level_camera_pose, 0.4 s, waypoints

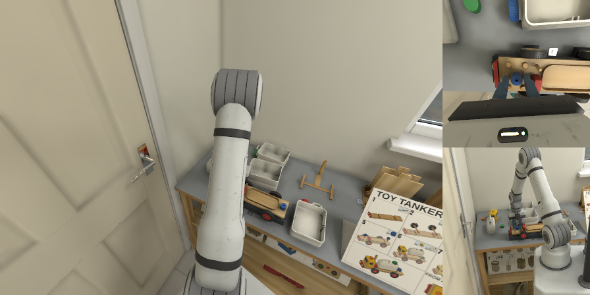R 68 689 579, 0 100 0, 93 0 -37, 33. Base. Head -51 39. Camera 1534, 0 63 78, 100 0 0
R517672395500600500593500463033 B500500500 E500500

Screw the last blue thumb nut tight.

R517672395500600500589500455015
